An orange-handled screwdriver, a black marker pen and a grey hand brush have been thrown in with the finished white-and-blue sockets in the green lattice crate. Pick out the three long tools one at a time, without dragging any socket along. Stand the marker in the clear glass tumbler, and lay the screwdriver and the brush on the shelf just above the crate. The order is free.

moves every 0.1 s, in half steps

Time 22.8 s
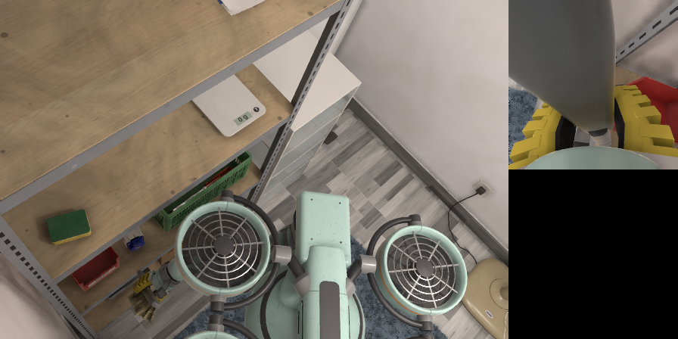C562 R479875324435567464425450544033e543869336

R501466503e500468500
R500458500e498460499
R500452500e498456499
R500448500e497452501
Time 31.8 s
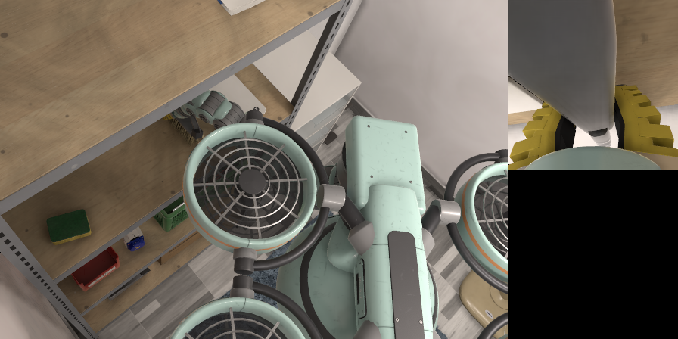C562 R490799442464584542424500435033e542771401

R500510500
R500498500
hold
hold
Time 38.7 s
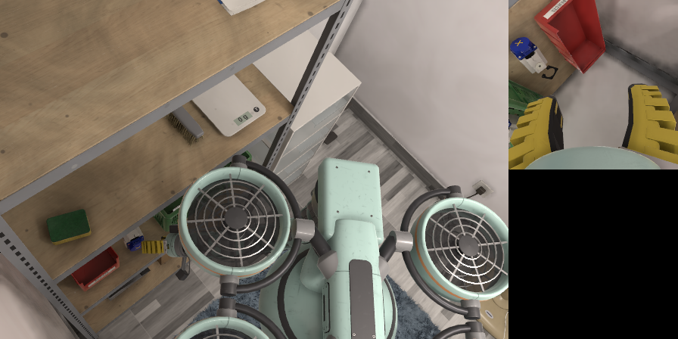C562 R484846352424563517437435459062e554839355

R500548500e502548501
R500548500e500546500
R500544500e500544500
R500542500e500544500
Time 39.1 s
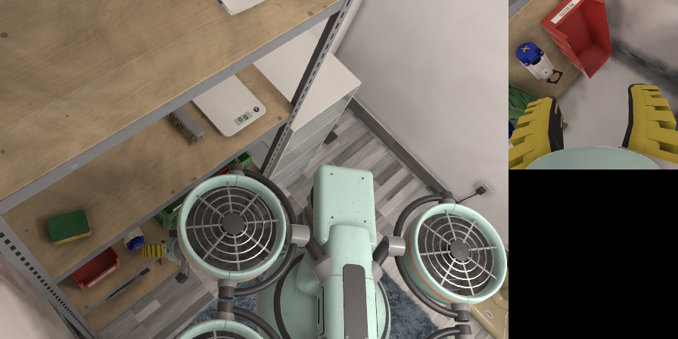C562 R484855352424563517436435459062e554848355

R500546500e500546500
R500546500e500546500
R500546500e500546500
R500544500e500544500
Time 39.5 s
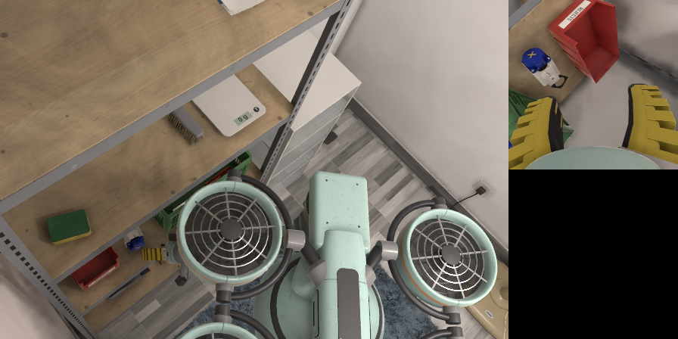C562 R484864352424563517437435459062e554857355

R500544500e500544500
R500544500e500544500
R500544500e500544500
R500542500e500544500
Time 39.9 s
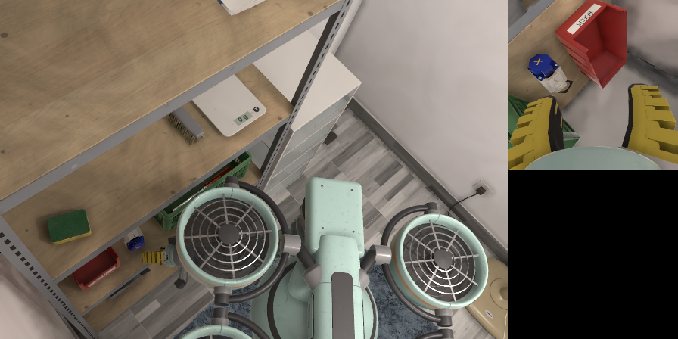C562 R484872352424563517437435459062e554866355

R500542500e500544500
R500544500e500544500
R500544500e500544500
R500540500e498542499
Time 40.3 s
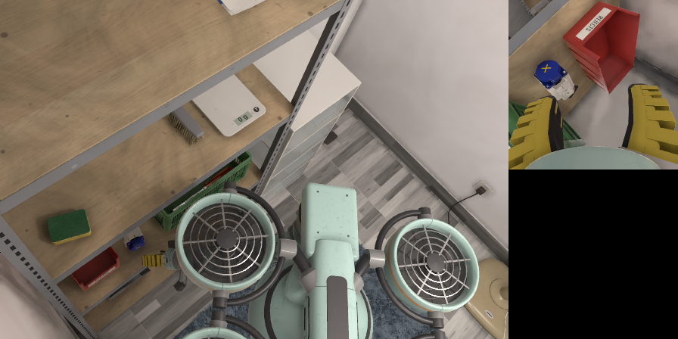C562 R484882352424563517437435459062e554875355

R500534500e496540500
R500526500e496532500
R500520500e497522501
R500512500e500512500
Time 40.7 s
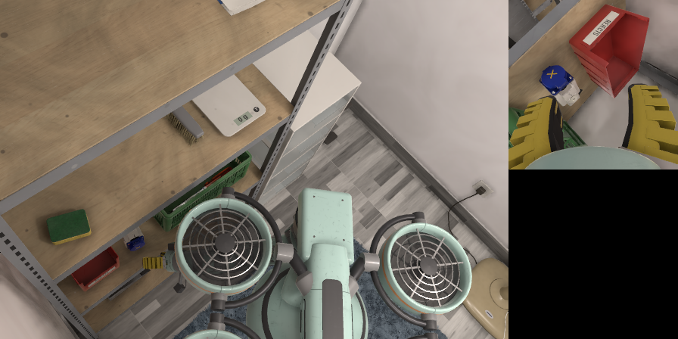C562 R484887352424563517437435459062e553882355

hold
hold
hold
R495496522493508501482
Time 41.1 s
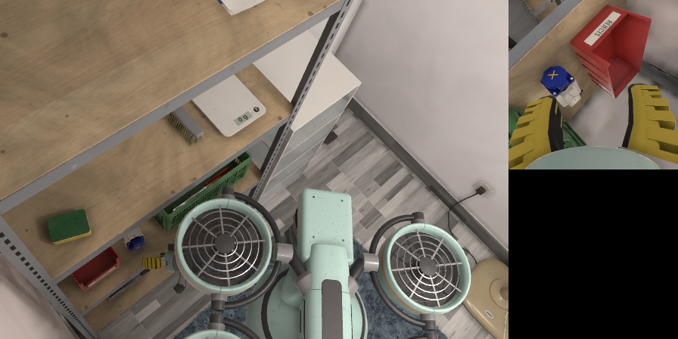C562 R484888352424563517437435459062e553882355

R490488547486516504500
R484480575479526505500
R485476590476530507500
R487472602473534508500
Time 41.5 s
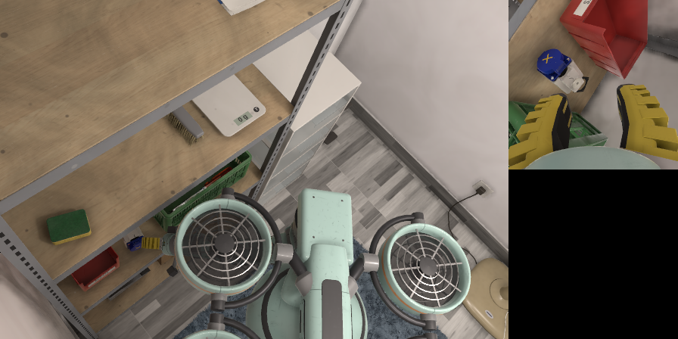C562 R481884365425563521434429478046e550880360

R491470607473534508500
R494470611475536509500
R498474611475536509500
R507482611475536509500e487484541
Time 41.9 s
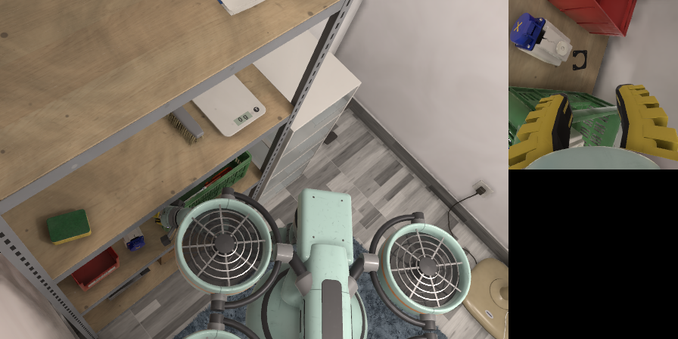C562 R480878390428563528437423511045e546876369

R514490611476536507500
R519502611477536504500
R524516609479536500500
R529530605479536497500
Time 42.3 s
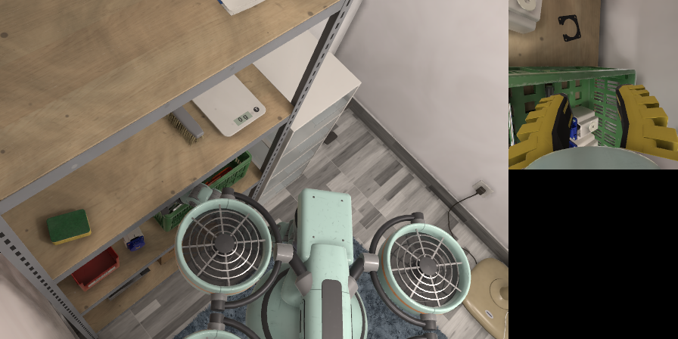C562 R484879413434567535445426538045e544874378

R532540600481534494500
R534548596482534488500
R536554593485532482500
R540560588485530473500
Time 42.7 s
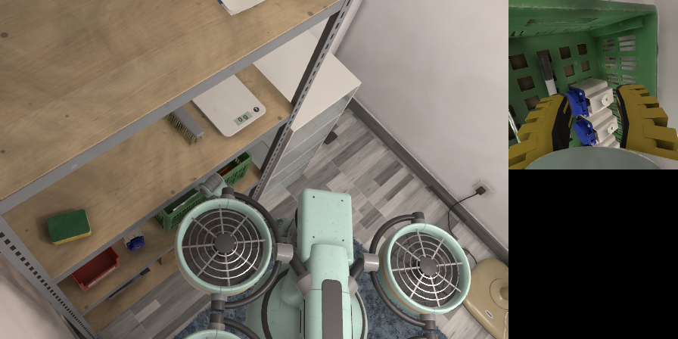C562 R491889432449577539450437559045e545873389

R546564582487526465500
R554562571489522457500
R561562554491518450500
R568558538492514443500
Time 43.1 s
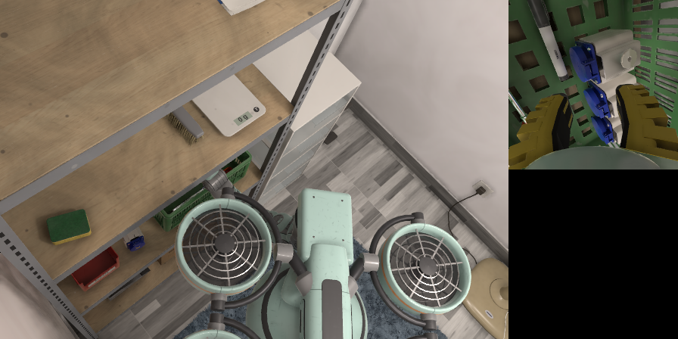C562 R502902446481590538444458571045e542870400

R573554522493508442500
R576548507495504443500
R579548498492502443500
R579548489493502446500
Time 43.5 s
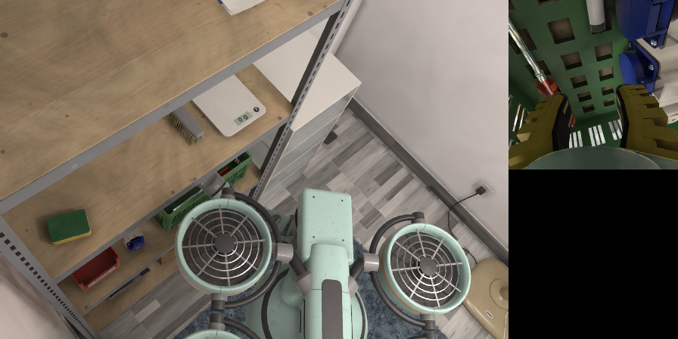C562 R518912447519592533435486575045e538868402

R574542486493502450500
R558532486496500461500
R543522489497500473500
R523510495497500485500
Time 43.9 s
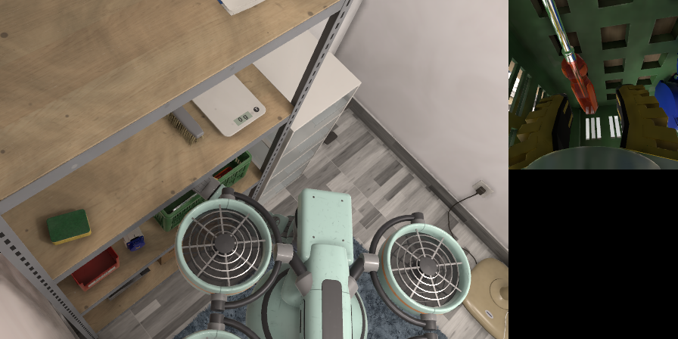C562 R529918445541586530435504576045e537870400

hold
R500500500
hold
hold
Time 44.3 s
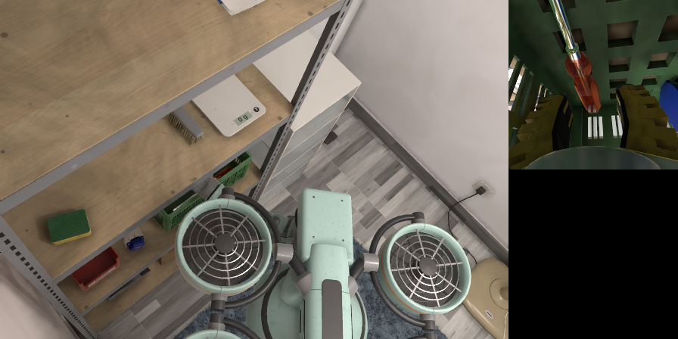C562 R529918445542586530435506576045e536870401

hold
hold
R500504500
R500510500
R500512500
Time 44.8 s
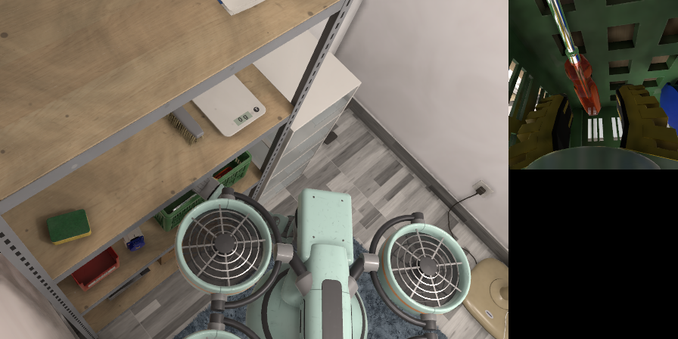C562 R529920445542586530435506575045e536871401

R500512500
R501512498
R501512498
R501512498
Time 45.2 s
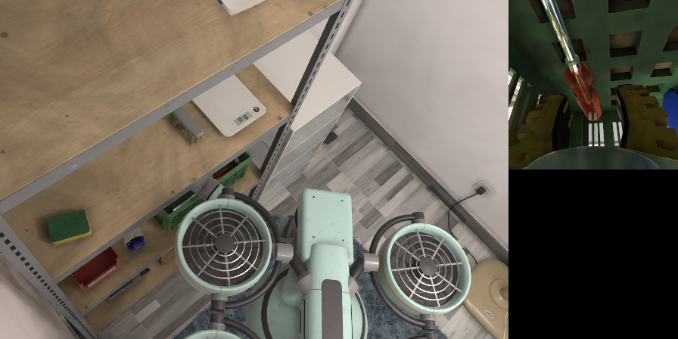C562 R529922445542586530435506576045e536871401

R500512500
R500512500
R500510500
R500510500
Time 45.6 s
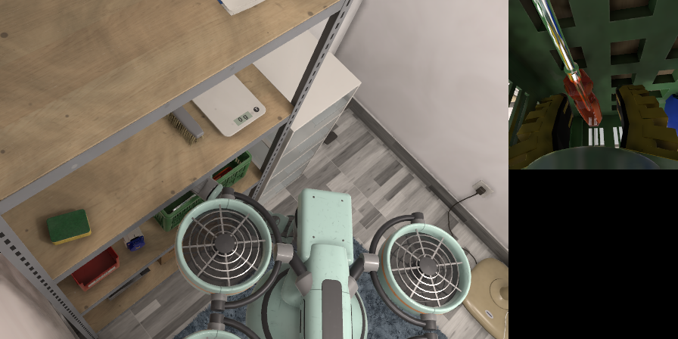C562 R529924445542586530435506576045e536871401

R501512498
R501512498
R501512498
R500510500
